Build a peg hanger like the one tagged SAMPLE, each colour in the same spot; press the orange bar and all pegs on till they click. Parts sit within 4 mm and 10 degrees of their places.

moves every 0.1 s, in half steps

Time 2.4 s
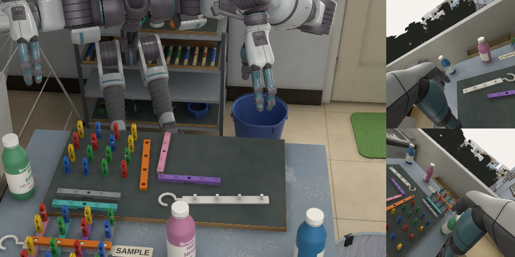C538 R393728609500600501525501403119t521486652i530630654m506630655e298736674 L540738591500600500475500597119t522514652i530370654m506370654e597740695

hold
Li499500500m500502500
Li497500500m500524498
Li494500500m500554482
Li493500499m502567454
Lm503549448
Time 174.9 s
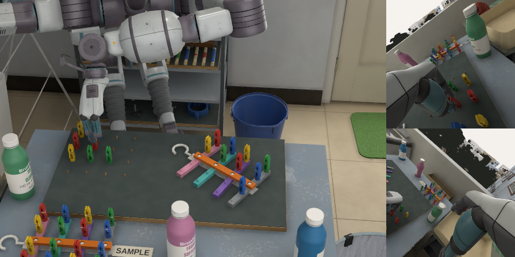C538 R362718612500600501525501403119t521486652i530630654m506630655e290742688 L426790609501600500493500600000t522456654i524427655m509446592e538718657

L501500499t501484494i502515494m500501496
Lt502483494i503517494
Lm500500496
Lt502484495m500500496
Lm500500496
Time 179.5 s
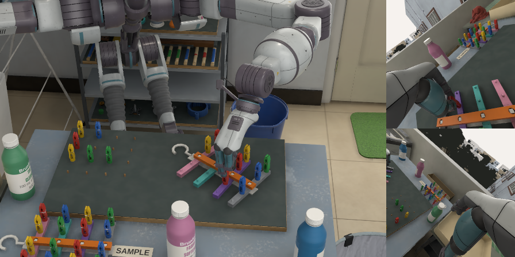C538 R361718612500600500525500403119t521486652i530630654m506630655e290742688 L522787567497600495542506591000t521453652i524428654m509445579e594742691

L506532497m500500499
L504528499t505466484i507534483
L501516499
L497502500503502500500e497494497
L496500501503512500500e497496497
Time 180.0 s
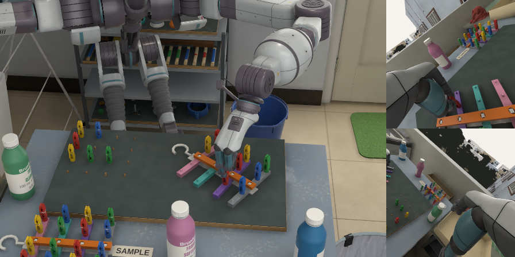C538 R361718612500600501525501403119t521486652i530630654m506630655e290742688 L521787567497600495542506590000t521453652i524428654m509445578e594742691

L496500504500520500500
L496496504500516500500
L499494501
L500494500
hold
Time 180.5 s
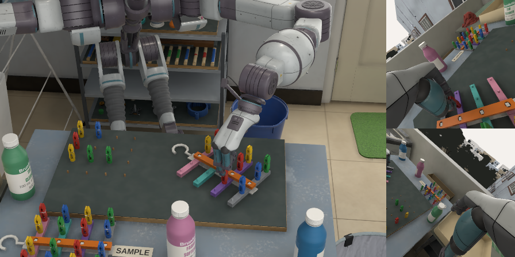C538 R362718612500600501525501403119t521486652i530630654m506630655e290742688 L521787568496600496551506586000t521453652i524428654m509445578e594743690

hold
hold
L500502500t502482493i503518493
L500504500t501500500i500501500
L500504500t500501500i500499500
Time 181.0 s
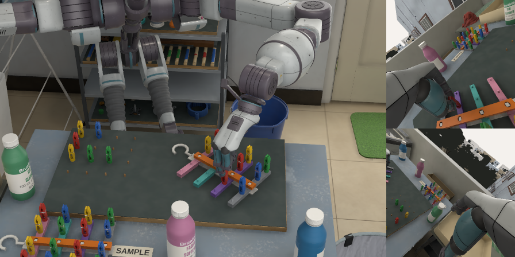C538 R361718612500600501525501403119t521486652i530630654m506630655e290742688 L521787568496600496551506586000t521455653i524427655m509445578e594743690

hold
L500498500t500500499i500500499
L500494500i500500499
L500484500t500505500i499496500m500500501
L494476503t501511500i499491500m500500502
L467478509500494500500t500513501i498488500m500501509
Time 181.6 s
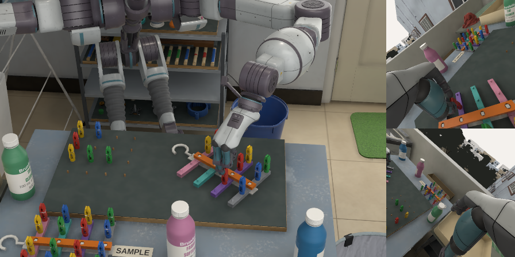C538 R362718612500600501525501403119t521486652i530630654m506630655e290742688 L520784568496600496551506586006t521460653i523422655m509445579e594742690

L437486519501486499500t500509500i499493500m500501506e486470488
L410490525501482499500i500498500m500500507e478458483
L396492531501480499500t500501500
L391496534501478499500
L392500532501476499500m499500503e458462465
